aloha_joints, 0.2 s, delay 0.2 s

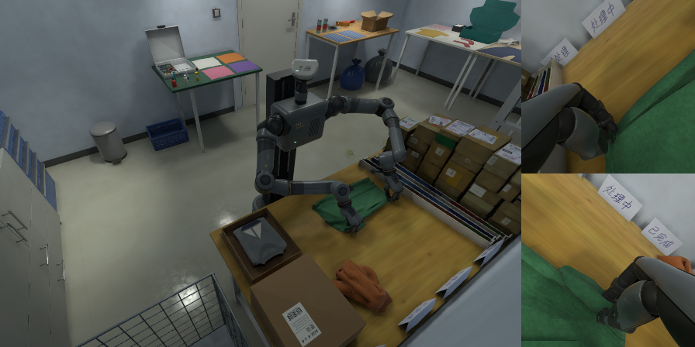R joints 46 44 -62 104 28 -69 66, 614 -78 18, 0 1 -100, 100 9 0, 0, tips 16 36 125, 24 52 125, 6 53 125, -13 48 121. L joints 56 77 -69 102 -124 47 -128, 579 242 17, 1 1 -100, -100 1 -1, 0, tips 18 -46 120, 24 -55 123, 6 -57 124, -13 -53 121. Torso joints 547. Base. Camera 1049 -859 1103, -63 38 -68, 52 85 0
[0.983, 1.340, -1.208, 1.776, -2.171, 0.820, -2.228, 0.00, 0.018, -0.046, 0.120, 0.024, -0.055, 0.123, 0.006, -0.057, 0.124, -0.013, -0.053, 0.121, 0.810, 0.770, -1.075, 1.812, 0.490, -1.202, 1.153, 0.00, 0.016, 0.036, 0.125, 0.024, 0.052, 0.125, 0.006, 0.053, 0.125, -0.013, 0.048, 0.121, 0.547, 0.000, 0.000, 0.000]

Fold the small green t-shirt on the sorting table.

[0.984, 1.340, -1.208, 1.774, -2.169, 0.821, -2.230, 0.00, 0.020, -0.062, 0.112, 0.023, -0.043, 0.118, 0.006, -0.048, 0.120, -0.013, -0.052, 0.121, 0.810, 0.771, -1.074, 1.813, 0.491, -1.204, 1.152, 0.01, 0.020, 0.069, 0.110, 0.022, 0.033, 0.117, 0.006, 0.042, 0.120, -0.013, 0.048, 0.121, 0.547, 0.000, 0.000, 0.000]
